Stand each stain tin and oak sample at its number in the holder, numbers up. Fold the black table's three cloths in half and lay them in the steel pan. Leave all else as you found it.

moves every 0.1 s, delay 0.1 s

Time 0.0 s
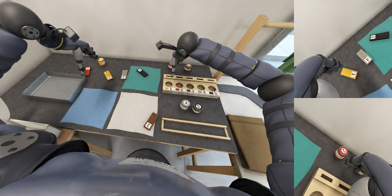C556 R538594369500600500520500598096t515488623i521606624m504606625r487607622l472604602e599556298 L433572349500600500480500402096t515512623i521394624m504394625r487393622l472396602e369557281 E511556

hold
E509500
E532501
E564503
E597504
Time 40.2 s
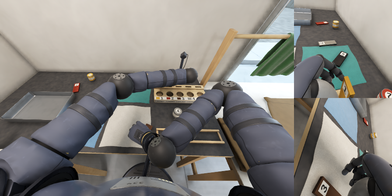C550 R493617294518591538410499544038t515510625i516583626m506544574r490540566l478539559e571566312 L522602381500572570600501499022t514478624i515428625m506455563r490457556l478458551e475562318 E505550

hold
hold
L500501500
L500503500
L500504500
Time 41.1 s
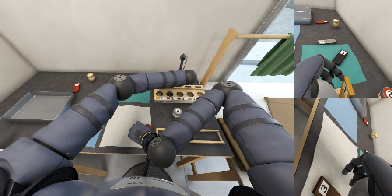C550 R493617294518591538410499544038t515510625i516583626m506544574r490540566l478539559e571566312 L522604381500571570600501499022t514478624i515428625m506455563r490457556l478458551e476564318 E505550

L500505500
L500504500
L500503500
L500504500
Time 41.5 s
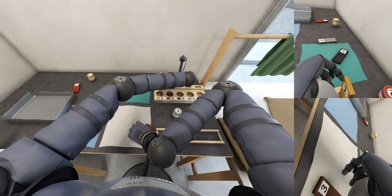C550 R493617294518591538410499544038t515510625i516583626m506544574r490540566l478539559e571566312 L522606381500572570600501499022t515478624i515428625m506455563r490457556l478458551e476565318 E505550

L500504500
hold
L500501499
hold
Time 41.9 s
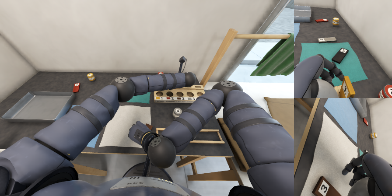C550 R493617294518591538410499544038t515510625i516583626m506544574r490540566l478539559e571566313 L522607381500571570600501499022t516478624i515428625m506455563r490457556l478458551e476565318 E505550

hold
L500501501t500493499
Lt500497500i500502500
Lt500501500i500499500
L500501500t500502500i500498500
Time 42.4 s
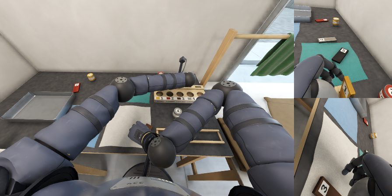C550 R493617294518591538410499544038t515510625i516583626m506544574r490540566l478539559e571566313 L522607381500571570600501499023t516479625i515427625m506455563r490457556l478458551e476565318 E505550

Lt500503500i500497500
Lt500504500i500496500
Lt500511500i500490500m500501504r500502503l500501501
Li500491500m500501507r500503504l501502505
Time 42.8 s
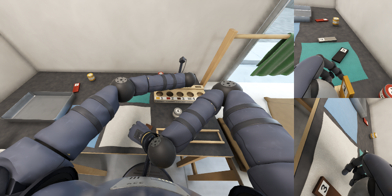C550 R493617294518591538410499544038t515510625i516583626m506544574r490540566l478539559e571566312 L522608381500572570600501499029t515483625i515423625m506455563r490457556l478458551e476566317 E505550

Lm500502507r500502507l500501504
Lm500500506l500501503
Li500499500m500500504r500500504l500500502
Lm500499503
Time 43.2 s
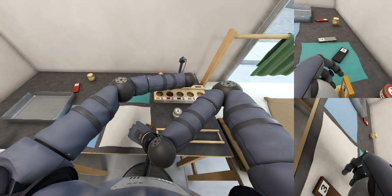C550 R493617294518591538410499544038t515510625i516583626m506544574r490540566l478539559e571566312 L522608381500572570600501499040t515491625i515415625m506457572r490460563l478460556e476566317 E505550

Lr500500502l501500502
Lm500500501r500500502
Ll500500502
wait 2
L499491498500503499500
